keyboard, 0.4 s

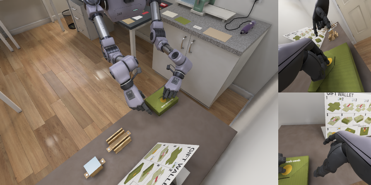R 22 642 433, 45 88 15, 22 5 -97, 60, tips 15 -4 125, 25 98 126, 5 44 74, -11 40 66, -27 38 59. L 137 716 530, -24 91 -33, 48 41 78, 0, tips 21 -44 80, 20 -46 124, 5 -44 75, -11 -40 66, -27 -37 60. Base. Camera 765, -1 78 63, 100 2 0

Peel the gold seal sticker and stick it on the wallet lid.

R> x1 L> a8 r8 s4
